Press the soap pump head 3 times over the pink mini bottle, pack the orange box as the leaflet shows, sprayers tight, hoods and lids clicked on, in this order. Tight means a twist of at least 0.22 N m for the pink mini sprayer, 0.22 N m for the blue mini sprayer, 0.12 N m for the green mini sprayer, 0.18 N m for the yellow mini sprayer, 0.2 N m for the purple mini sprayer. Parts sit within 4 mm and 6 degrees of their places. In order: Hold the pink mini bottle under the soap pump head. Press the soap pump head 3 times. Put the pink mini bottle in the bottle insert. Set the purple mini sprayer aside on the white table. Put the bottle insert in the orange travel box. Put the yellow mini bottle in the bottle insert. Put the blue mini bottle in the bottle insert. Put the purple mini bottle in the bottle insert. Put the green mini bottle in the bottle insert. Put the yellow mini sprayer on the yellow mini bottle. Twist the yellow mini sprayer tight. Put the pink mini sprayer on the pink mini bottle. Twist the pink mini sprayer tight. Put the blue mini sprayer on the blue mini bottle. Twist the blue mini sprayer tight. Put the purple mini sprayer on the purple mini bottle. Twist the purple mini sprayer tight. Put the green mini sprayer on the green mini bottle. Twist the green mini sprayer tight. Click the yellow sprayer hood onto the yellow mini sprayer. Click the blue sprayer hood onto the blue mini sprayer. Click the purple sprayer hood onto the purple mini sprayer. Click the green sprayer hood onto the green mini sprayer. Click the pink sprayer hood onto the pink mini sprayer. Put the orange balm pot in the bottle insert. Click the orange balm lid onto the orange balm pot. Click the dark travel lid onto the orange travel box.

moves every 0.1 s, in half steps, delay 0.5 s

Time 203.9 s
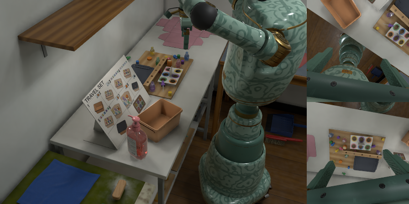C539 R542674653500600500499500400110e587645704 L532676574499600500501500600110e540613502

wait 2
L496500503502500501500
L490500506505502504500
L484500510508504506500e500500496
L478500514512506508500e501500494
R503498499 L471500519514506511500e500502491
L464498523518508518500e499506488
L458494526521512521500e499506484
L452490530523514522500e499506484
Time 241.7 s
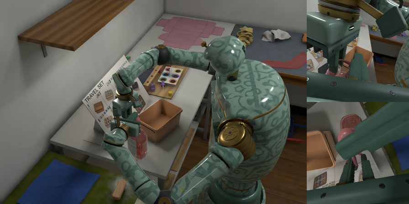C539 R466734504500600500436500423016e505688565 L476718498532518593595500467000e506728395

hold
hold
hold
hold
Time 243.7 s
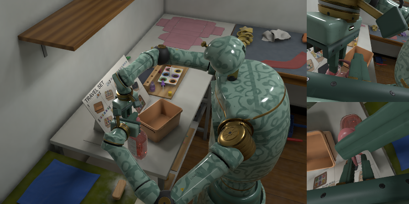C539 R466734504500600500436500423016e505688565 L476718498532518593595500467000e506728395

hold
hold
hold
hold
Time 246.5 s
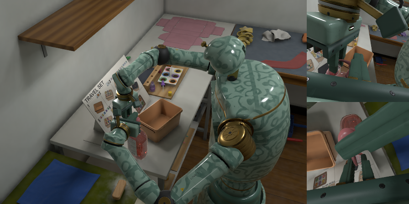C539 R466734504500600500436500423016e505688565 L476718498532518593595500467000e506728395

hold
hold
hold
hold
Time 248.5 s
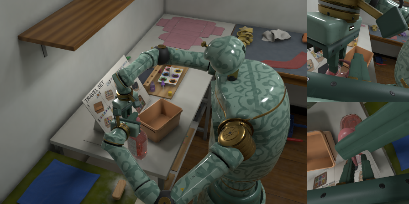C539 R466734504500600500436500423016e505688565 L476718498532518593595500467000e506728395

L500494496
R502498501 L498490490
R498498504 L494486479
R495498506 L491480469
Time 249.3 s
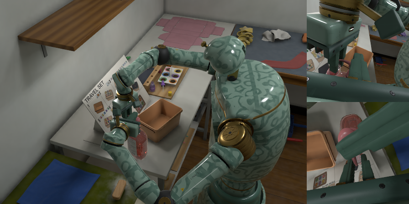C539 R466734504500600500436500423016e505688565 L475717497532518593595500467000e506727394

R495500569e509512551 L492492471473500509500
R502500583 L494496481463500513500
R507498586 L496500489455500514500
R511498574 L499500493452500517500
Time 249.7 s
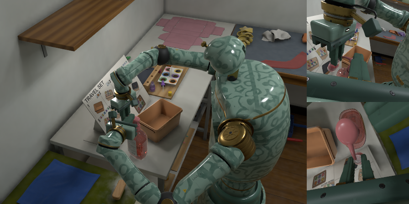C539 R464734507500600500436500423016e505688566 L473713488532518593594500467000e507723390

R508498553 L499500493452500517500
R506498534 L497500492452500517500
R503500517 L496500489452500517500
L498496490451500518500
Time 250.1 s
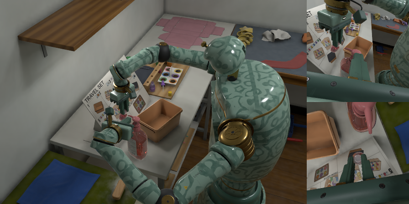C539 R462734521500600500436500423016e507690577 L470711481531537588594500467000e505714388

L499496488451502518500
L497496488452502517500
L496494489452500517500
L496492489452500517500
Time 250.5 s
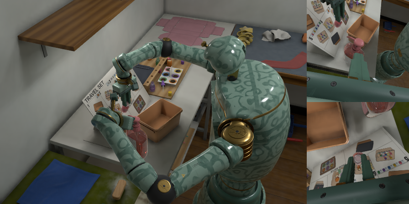C539 R464734533500600500436500423016e511690587 L469711480524569568594500467000e501700391

L498492490457500515500
L500492491463500511500
L499494493473500509500
L500496496483500507500
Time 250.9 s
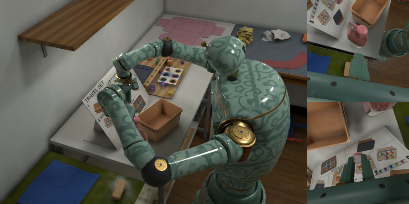C539 R464734534500600500436500423016e511690588 L469711477514591539594500467000e498686398

hold
L501498498
hold
hold
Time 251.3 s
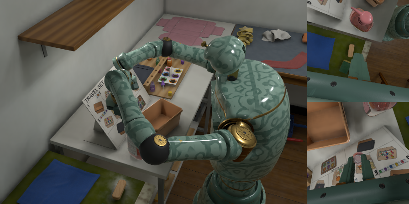C539 R464734534500600500436500423016e511690588 L468710475503600508594500467000e497673407

hold
hold
hold
R503496499
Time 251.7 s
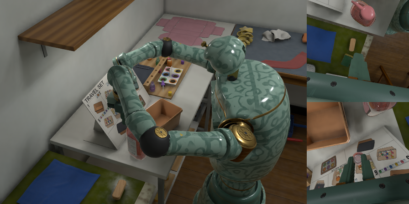C539 R464734534500600500436500423016e511690588 L468709475500600500594500467000e497670410

hold
hold
hold
B500498499
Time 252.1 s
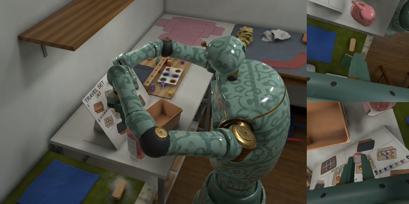C539 R464734534500600500436500423016e511690588 L468709475500600500594500467000e497670410

B499492496
B498482491
B496473486
B495465483
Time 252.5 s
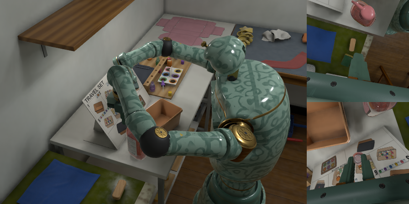C539 R464734534500600500436500423016e511690588 L468709475500600500594500467000e497670410

B494457479
B493451476
B493446474
B492443472
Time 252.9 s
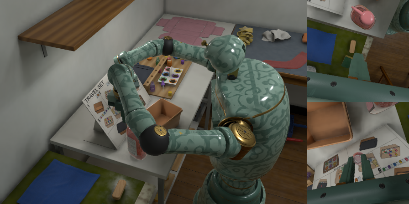C539 R465734539500600501435501424016e513690593 L468709479500600501594500466000e497670415

B491441471
B492442472
B492444473
B492447474
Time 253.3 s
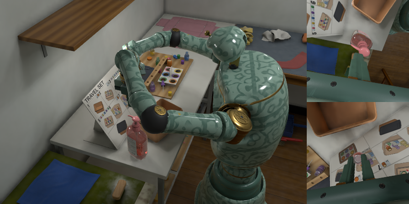C539 R473734565500600500430500428016e525690615 L473709505500600501592500460000e498670439

B493452476
B495459480
L500500496500500500500 B496466484
B497475488
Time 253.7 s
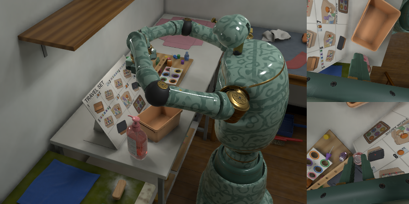C539 R488734600500600500424500435016e543690645 L482709541500600500588500452000e501670472

B498484492
B499493496
hold
hold
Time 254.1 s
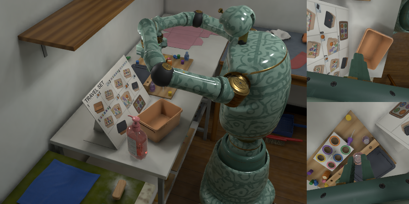C539 R502734628500600500420500440016e560690669 L492709570500600500584500446000e505670500

hold
hold
hold
hold
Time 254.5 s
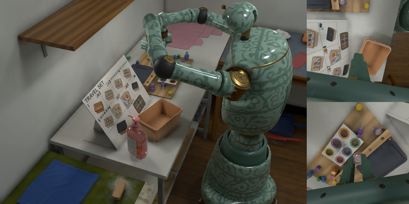C539 R507734638500600500418500442016e567690678 L496709580500600500583500444000e508670510

L504508506503498499514
L506520516504494497511
L507536528507488495500
L507552541512484490505
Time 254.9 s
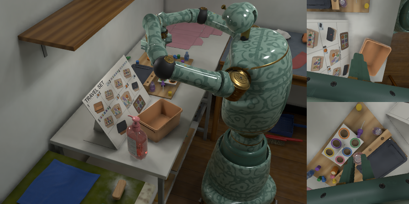C539 R507734638500600500418500442016e567690678 L496709580500600500583500444000e508670510

L510566552515480487500
L513574560517476488511
L514576562518476486500
L514578562517476484505
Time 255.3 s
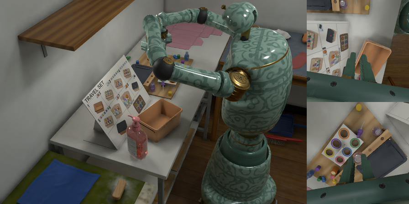C539 R507734638500600500418500442016e567690678 L496711581501600502584500446011e507672510

L512578562515476483500
L514578562515476483505
L514578562515476483500
L512574562515476483500
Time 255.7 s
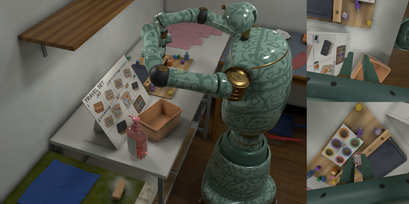C539 R507734638500600500418500442016e567690678 L498727594509599514592497461022e503689516

L510568556515478483500
L509558546511482486500
L508542533507488490500
L505524522505492494500
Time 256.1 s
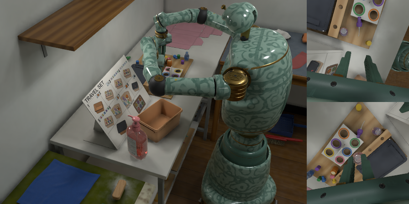C539 R507734638500600500418500442016e567690678 L501742606518595525596488475032e503701521

L502510510
hold
hold
L505504503502500501500
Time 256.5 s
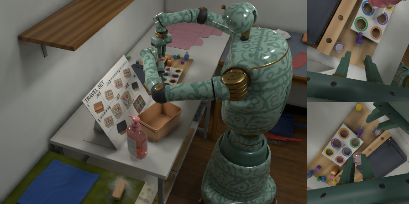C539 R507734638500600500418500442016e567690678 L503757618525590537597477489032e505715527

L507512508504500500500
L511522514
L515530519502500501500
L518540522502500501500
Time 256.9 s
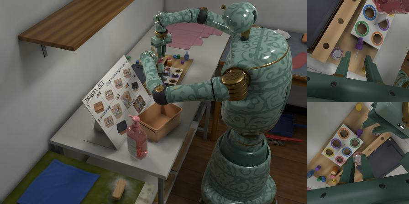C539 R507734638500600500418500442016e567690678 L503761621527588539596475492032e506718528

L515544523
L513538520
L509528513
L507518508
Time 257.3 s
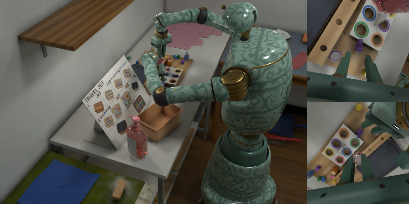C539 R507734638500600500418500442016e567690678 L505764622527587541596475491032e507721529

L503508504
L502502501
L502500501
hold
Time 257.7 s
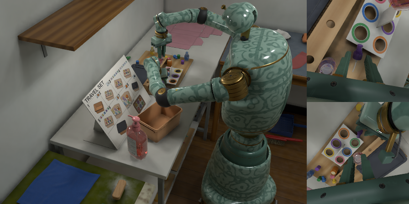C539 R507734638500600500418500442016e567690678 L508773627527587542596475491032e510726533

L500498500500500500468
hold
hold
L503498499
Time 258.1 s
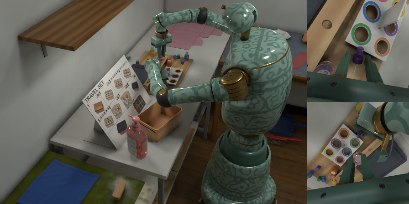C539 R507734638500600500418500442016e567690678 L509775628526587542596475491032e511727534

hold
hold
hold
L500490500
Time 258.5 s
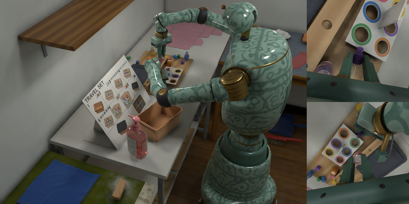C539 R507734638500600500418500442016e567690678 L509775629527587542596475491023e511727535

L500476500
L501456498
L504442497497500501500
L513438491494500499500
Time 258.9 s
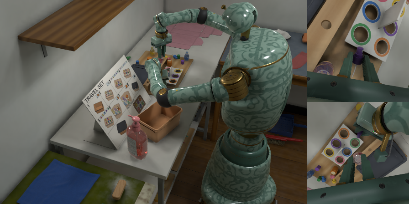C539 R507734638500600500418500442016e567690678 L509775628527587542596475491023e511727534

L526446484492500498500
L547464472489500499500
L566484461487502498500
L581500453486502497500
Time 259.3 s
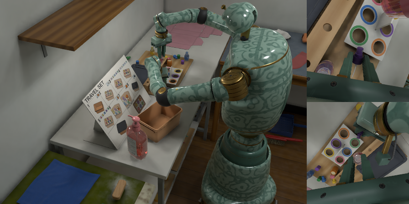C539 R507734638500600500418500442016e567690678 L509770628526587542596475491023e510725534

L592508449486500497500
L595514446485500499500
L595514446486502497500
L595516446486502497500e513542495
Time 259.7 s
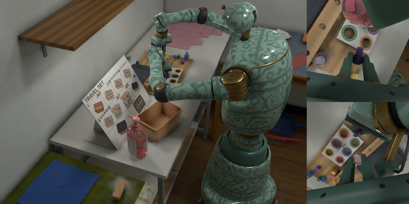C539 R507734638500600500418500442016e567690678 L514759625526589537596475493023e507718532

L592514447487500498500e530578503
L580514454487500500500e537580511
L561516465485500499500e533560518
L527520486485502499500e519528520
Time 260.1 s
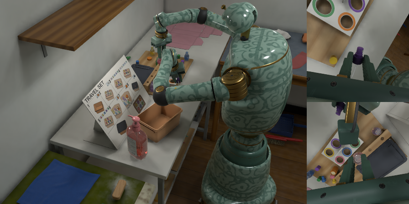C539 R507734638500600500418500442016e567690678 L533760614527592528596474495023e506719528

L491524509487502500500
L453524528487500500500
L431526542487500500500
L431526542489500499500
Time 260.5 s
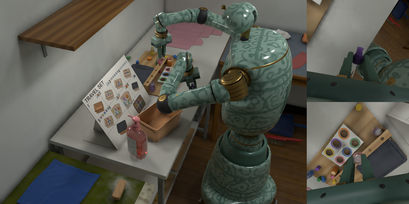C539 R507734638500600500418500442016e567690678 L552764603527594519596473498023e511732528

L440526536493500501500
L460526523496500503500
L479526512
L491522505499500502500
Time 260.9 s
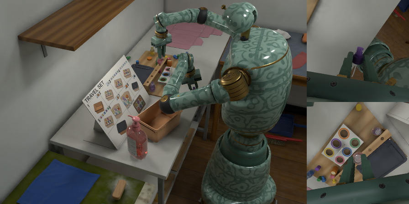C539 R507734638500600500418500442016e567690678 L549769605528596506596472501023e513733535

L496518503
L500514500
L501508498
hold
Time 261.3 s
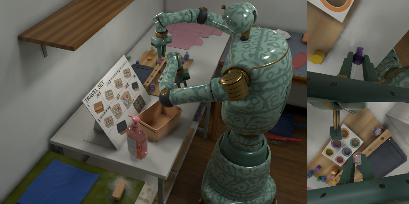C539 R507734638500600500418500442016e567690678 L538775612528596501596472502023e514730539

L502500501
L502500501
hold
L501498498500498500515
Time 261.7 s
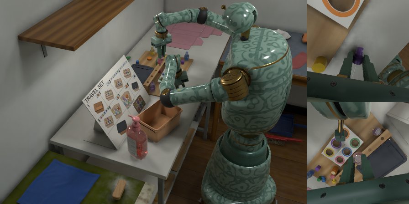C539 R507734638500600500418500442016e567690678 L537779612527596501596472502023e515732540

L500498500500498500510
L500500500500500500500
hold
L501498498
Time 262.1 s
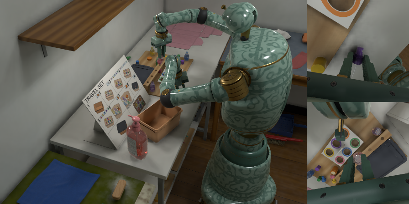C539 R507734638500600500418500442016e567690678 L537780612527596501596473502023e515732540

L500494500
L498486499
L496476500
L495470497
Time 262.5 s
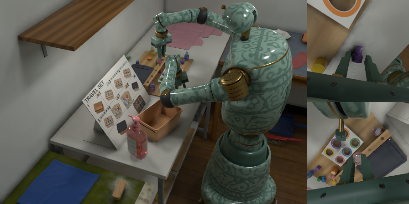C539 R507734638500600500418500442016e567690678 L537780612527596501596473503033e515732540

L503466495
L516468490
L537478483
L553486477
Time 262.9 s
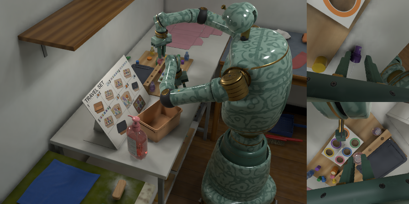C539 R507734638500600500418500442016e567690678 L536778612527596501596473503033e514731540

L559492475
L556498476
L544500483
L528500489
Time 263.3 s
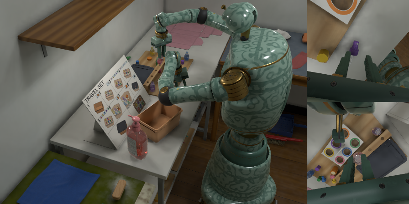C539 R507734638500600500418500442016e567690678 L538771611527596501596473503033e513729538

L514498494
hold
hold
hold
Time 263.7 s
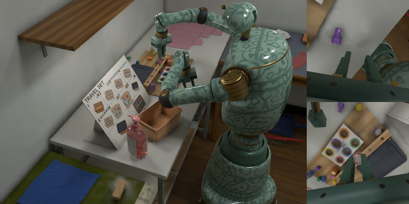C539 R507734638500600500418500442016e567690678 L550770606527596501596473503033e514732537

B500498501
B499492504
B498483508
B497474512
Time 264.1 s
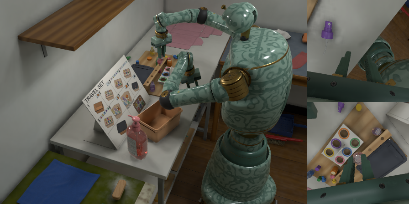C539 R507734638500600500418500442016e567690678 L552770605527596501596473503033e514732537

B496467515
B495460519
B494454522
B494449524
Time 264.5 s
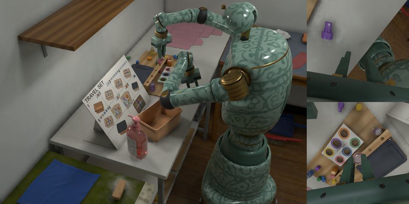C539 R507734638500600500419500442016e567690679 L553770605528596501596472503033e515732538

B494445525
B494444526
B494444527
B493445526
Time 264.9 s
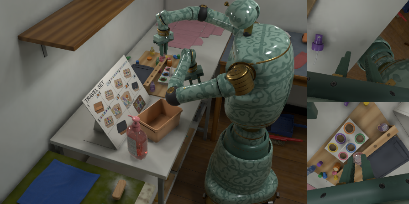C539 R511734645500600500421500438016e568690688 L558770615528596502596472508033e523732545

B494447525
B495451523
B495456520
B495463517
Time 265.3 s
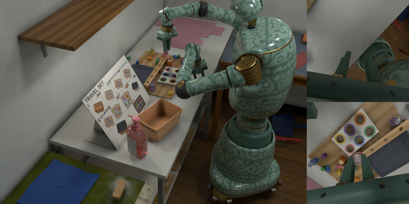C539 R516734657500600500426500432016e570690704 L565770630527596504595472515033e535732558

B496471514
B497479510
B498488506
hold
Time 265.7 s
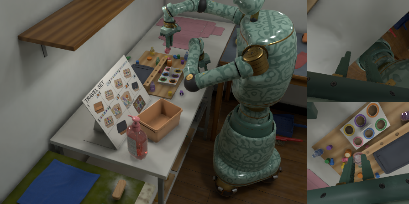C539 R520734670500600500432500427016e570690723 L571770648527596506593472523033e548732575

hold
hold
hold
R509500509 L491496500501504503500
